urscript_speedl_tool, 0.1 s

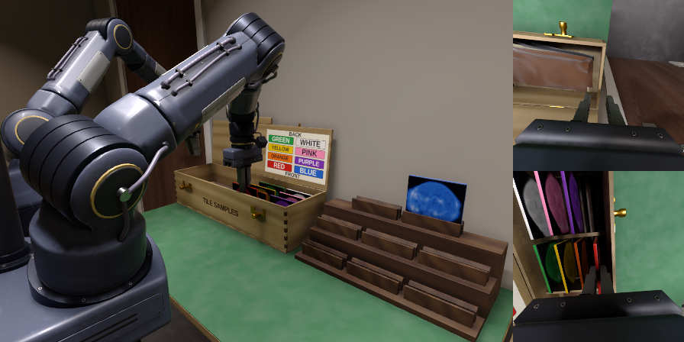R -44 278 872, 0 100 0, -73 0 -68, 6. L -247 225 1172, 15 98 14, -69 0 73, 28. Base. Camera 412, -1 25 97, 100 3 0

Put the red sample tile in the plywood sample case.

speedl(in_tool([0.000, -0.003, 0.020, 0.00, 0.00, 0.00]), a=5) # right
rq_move(246) # right
speedl(in_tool([0.000, 0.000, 0.000, 0.00, 0.00, 0.00]), a=5) # left
rq_move(190) # left
set_base([0.000, 0.000, 0.00])
